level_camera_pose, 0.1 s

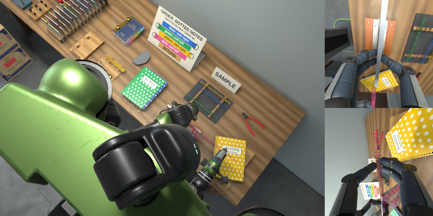R 253 1163 222, 56 53 64, -32 85 -43, 8, tips 0 -13 145, 12 12 146, -12 12 146. L 101 1184 371, 0 100 0, 67 0 74, 4, tips 0 10 144, 12 -11 146, -12 -10 146. Base. Camera 1336, -1 94 35, 100 1 0
R563791305556553564468585457008t500500500i500500500m500500500 L525796343500600500567500574004t500500500i500500500m500500500 B500500500

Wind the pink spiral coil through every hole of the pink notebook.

R563791306556553564468585457000t500505498i500496498m500495498 L525796343500600500567500574000t500493497i500505498m500507497
